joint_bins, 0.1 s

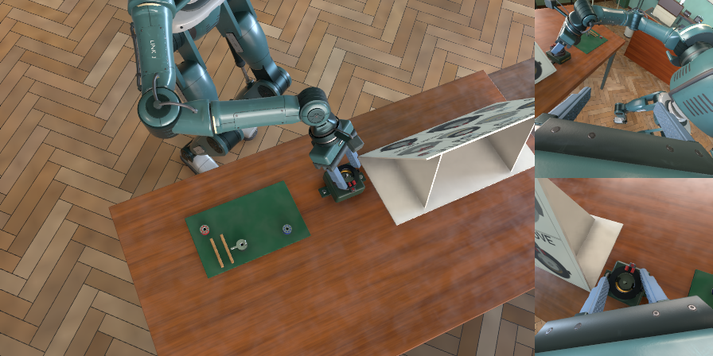R joints 72 47 -73 93 -125 67 43, 614 -240 928, 57 4 -82, 9 -100 1, 54. L joints 68 44 -38 105 -54 88 -28, 383 97 1143, -25 -80 -54, -97 18 18, 110. Torso joints 369. Base. Camera 716 -760 1918, -22 36 -91, 79 61 5

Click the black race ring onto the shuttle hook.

127 128 128 128 127 127 128 104 128 128 128 128 128 128 128 255 128 128 128 128
